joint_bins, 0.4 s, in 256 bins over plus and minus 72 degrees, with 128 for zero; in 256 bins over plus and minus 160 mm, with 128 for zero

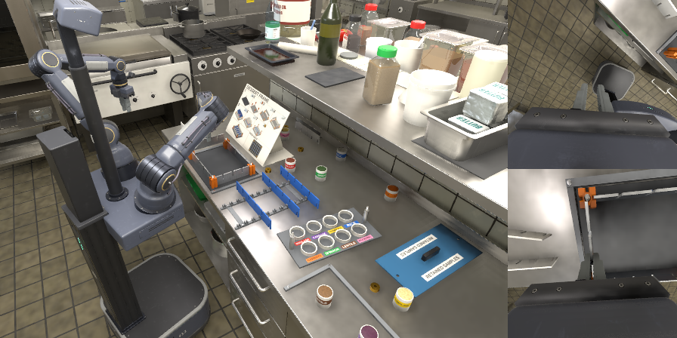R joints -14 72 39 64 -56 75 75, 519 100 92, -1 0 -100, -25 -97 0, 4. L joints -19 -18 -39 116 -31 74 6, 259 400 250, 0 -1 -100, 30 -96 1, 18. Torso joints 579. Base. Camera -381 -1156 1009, 57 58 -59, 71 -70 0

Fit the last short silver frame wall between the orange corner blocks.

129 132 125 129 126 123 129 0 128 128 128 128 128 128 128 43 128 128 128 128
